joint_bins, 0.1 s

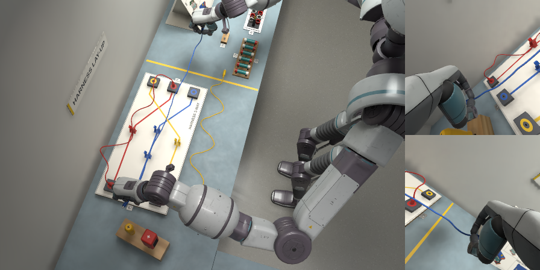R joints 63 49 -59 113 30 -81 56, 702 -220 164, 4 -11 -99, 100 -5 5, 0, tips 23 45 133, 28 65 136, 9 54 85. L joints 39 52 -11 89 42 -67 0, 749 579 170, 6 20 -98, -100 6 -5, 0, tips 24 -46 133, 28 -66 136, 9 -55 88. Torso joints 544. Base. Camera 453 852 1495, 8 -41 -91, -96 -27 4

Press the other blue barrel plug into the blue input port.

127 126 126 122 126 133 127 0 128 129 127 128 128 127 128 128 128 130 125 126 122 126 132 126 0 128 128 128 128 128 128 128 128 128 128 128 128 128
